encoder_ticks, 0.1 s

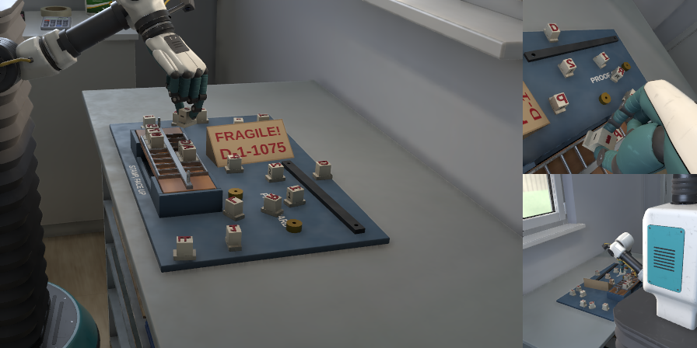R joints 19 8 101 -19 -93 42, 493 -346 134, 1 0 -100, 67 -74 0, 6, tips 15 32 124, 15 61 125, 7 45 63, -10 43 56, -22 42 51. Torso joints 412. Base. Camera 427 -1546 548, 16 90 -41, 99 -15 5
2261,2135,3201,1832,993,2524,6,15,32,124,15,61,125,7,45,63,-10,43,56,-22,42,51,412,0,0,2048

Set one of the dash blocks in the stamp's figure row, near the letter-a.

2269,2188,3165,1804,923,2688,0,16,46,120,17,48,121,7,45,63,-10,42,56,-22,42,51,412,0,0,2048
